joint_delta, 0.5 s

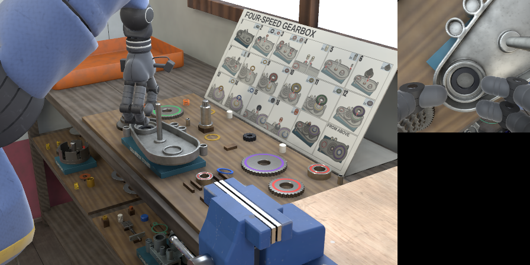R joints 128 15 -127 122 -51 19 -11, 612 -4 77, 0 0 -100, -93 -38 0, 35, tips 0 -30 158, 15 29 161, -15 26 160. Torso joints 550. Base. Camera -299 -922 597, 71 58 -40, 62 -78 -2

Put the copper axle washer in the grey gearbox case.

R509493500487502517497497t500502500i500497499m500500499 B500500500
